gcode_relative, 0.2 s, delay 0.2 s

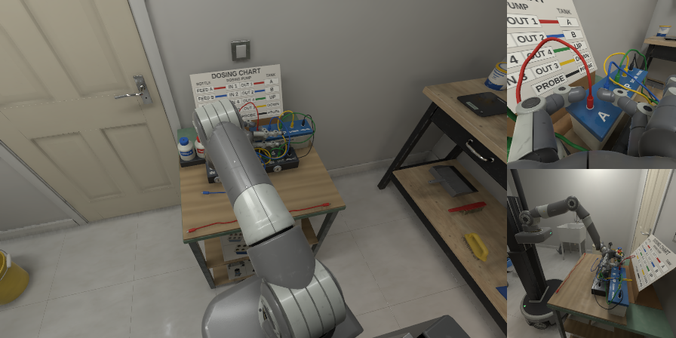R 769 -299 925, 44 -89 -13, -90 -44 -3, 17, tips 0 -21 158, 30 124 157, 0 19 160, -30 125 157. Base. Head -28 50. Camera 9 121 1665, 57 -29 -77, -46 -89 0

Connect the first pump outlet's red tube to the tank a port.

G91 G1 X-10.4 Y7.5 Z8.7 A1.2 B0.5 C-0.1 S18.6
M100 (ring) 0.0 -4.7 4.9
